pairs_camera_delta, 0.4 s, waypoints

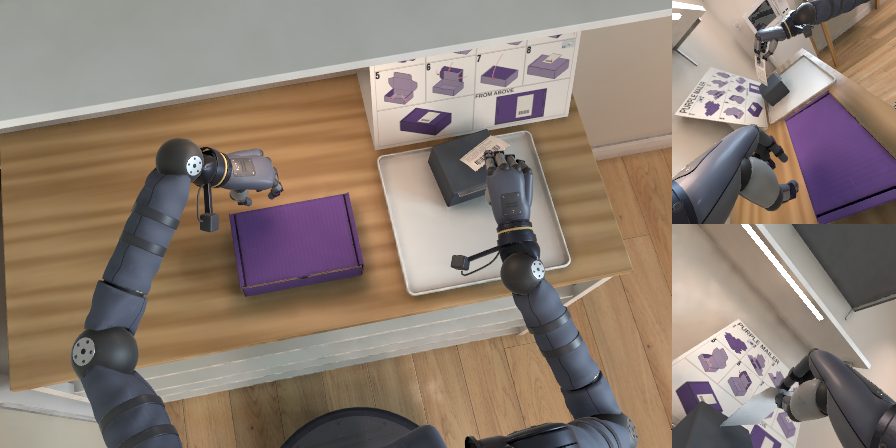R 278 -120 1244, -3 -66 75, -17 -74 -65, 0, tips 13 41 123, 18 51 125, 6 45 63, -10 43 56, -22 42 51. L -139 -48 1254, -1 32 95, -96 27 -10, 17, tips 15 -24 124, 15 -69 126, 6 -44 74, -10 -40 66, -21 -39 60. Base. Camera 2115, 1 -32 -95

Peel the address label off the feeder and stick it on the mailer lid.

R: position x=+0 y=-3 z=-15 thumb thumb_x=+7 thumb_y=+8 thumb_z=-2 index index_x=+0 index_y=-7 index_z=-2 middle middle_x=+0 middle_y=+0 middle_z=+0 ring ring_x=+0 ring_y=+0 ring_z=+0 little little_x=+0 little_y=+0 little_z=+0 | L: position x=+0 y=+0 z=+0 grip=+1 thumb thumb_x=+0 thumb_y=+0 thumb_z=+0 index index_x=+0 index_y=+0 index_z=+0 middle middle_x=+0 middle_y=+0 middle_z=+0 ring ring_x=+0 ring_y=+0 ring_z=+0 little little_x=+0 little_y=+0 little_z=+0 | base forward=+0 left=+0 turn_left=+0.0
